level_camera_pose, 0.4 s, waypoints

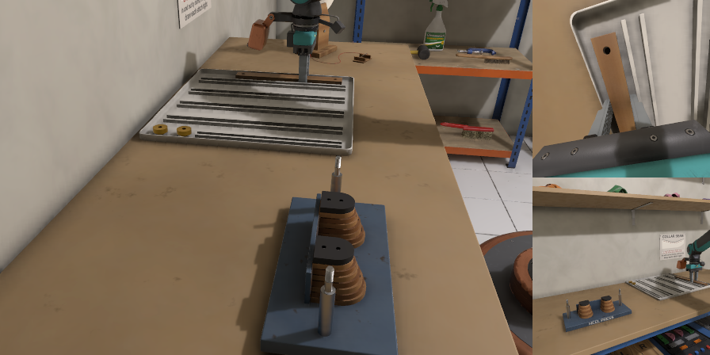R 101 393 1258, 1 100 0, -18 0 -98, 31. Camera 1213, 0 48 87, 100 -1 0
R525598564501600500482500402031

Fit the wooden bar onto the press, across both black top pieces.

R525581557500600501483501402020
